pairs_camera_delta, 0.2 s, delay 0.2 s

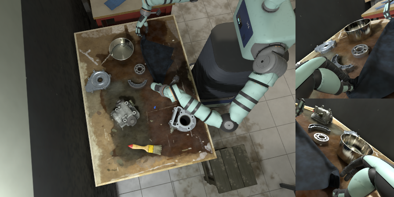R -25 -410 1242, 20 51 84, -79 59 -16, 28, tips 12 19 104, 18 60 105, 3 60 105. L 50 -74 1151, 7 -8 99, 98 21 -5, 0, tips 12 -34 105, 18 -43 106, 4 -39 106. Base. Camera 1145, 1 -26 -97

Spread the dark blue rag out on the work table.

R: position x=-1 y=-13 z=-21 grip=+1 thumb thumb_x=+0 thumb_y=-1 thumb_z=+0 index index_x=+0 index_y=+0 index_z=+0 middle middle_x=+0 middle_y=+1 middle_z=+0 | L: position x=+0 y=+0 z=+0 thumb thumb_x=+4 thumb_y=-30 thumb_z=-15 index index_x=-3 index_y=+20 index_z=-10 middle middle_x=+1 middle_y=+10 middle_z=-6 | base forward=+0 left=+0 turn_left=+0.0
